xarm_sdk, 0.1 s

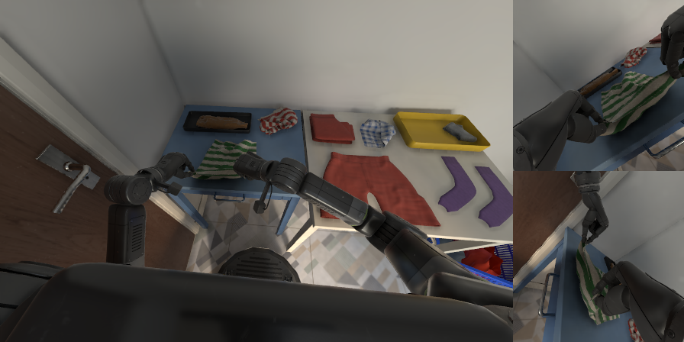R 392 83 860, 31 19 -93, 38 87 31, 0, tips 11 43 122, 18 50 123, 6 45 63, -10 43 56, -22 41 51. L 391 271 860, 29 -16 -94, -95 7 -31, 0, tips 15 -38 125, 17 -52 126, 6 -45 63, -10 -43 56, -22 -42 51. Base. Head 5 55. Camera 80 7 1373, 54 5 -84, 9 -100 0
right.set_servo_cartesian([392.1, 83.3, 860.2, 161.8, 11.1, 152.6])
right.set_gripper_position(0)
right.move_thumb(10.7, 42.7, 122.0)
right.move_index(18.3, 50.1, 123.3)
right.move_middle(6.3, 44.9, 62.9)
right.move_ring(-10.0, 43.2, 56.2)
right.move_little(-21.8, 41.5, 51.0)
left.set_servo_cartesian([390.7, 271.4, 860.4, -162.0, -7.6, -96.7])
left.set_gripper_position(0)
left.move_thumb(14.9, -38.2, 124.9)
left.move_index(16.6, -51.7, 125.7)
left.move_middle(6.4, -44.8, 62.8)
left.move_ring(-10.2, -43.0, 55.9)
left.move_little(-22.1, -42.1, 50.6)
base.move(0.0, 0.0, 0.0)
head.move(5.0, 54.9)

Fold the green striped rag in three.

right.set_servo_cartesian([402.4, 83.4, 857.5, 163.4, 9.8, 149.9])
right.move_thumb(16.4, 53.1, 118.0)
right.move_index(18.6, 41.2, 119.4)
right.move_middle(6.3, 44.9, 63.0)
right.move_ring(-10.1, 43.3, 56.1)
right.move_little(-21.8, 41.9, 50.6)
left.set_servo_cartesian([399.9, 270.8, 856.7, -163.5, -7.9, -96.5])
left.move_thumb(20.2, -76.8, 104.2)
left.move_index(25.0, -15.1, 102.9)
left.move_middle(6.4, -44.8, 62.7)
left.move_ring(-10.3, -43.1, 55.6)
left.move_little(-21.4, -41.3, 51.3)
